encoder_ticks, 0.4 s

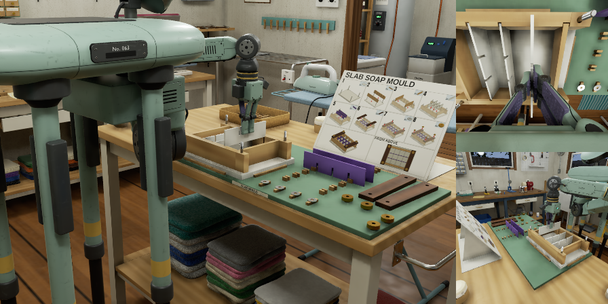R joints -71 113 66 122 58 96 -52, 579 13 968, 0 1 -100, -10 -100 -1, 3. Torso joints 584. Base. Camera -531 -917 1354, 71 64 -31, 67 -74 1
1242,3334,2801,3437,2710,3143,1453,3,584,0,0,2048

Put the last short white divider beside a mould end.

1241,3320,2828,3460,2735,3121,1447,0,584,0,0,2048
